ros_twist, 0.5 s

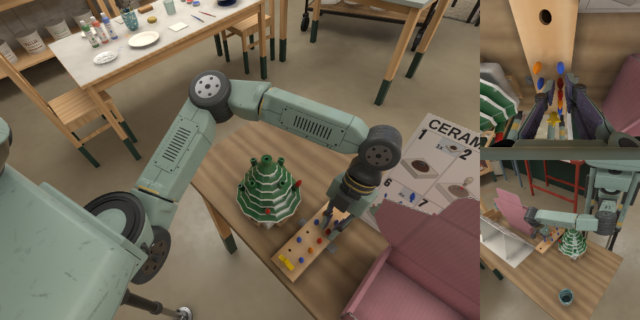R 514 -325 45, -32 11 -94, -31 -95 -1, 19. Base. Camera 217 -320 650, 49 40 -78, 51 -85 -11

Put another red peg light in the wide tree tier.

twist: {linear: {x: 0.001, y: 0.000, z: -0.004}, angular: {x: 0.00, y: 0.00, z: 0.00}}
gripper: {position: 0.009}
cmd_vel: {linear: {x: 0.000, y: 0.000}, angular: {z: 0.000}}
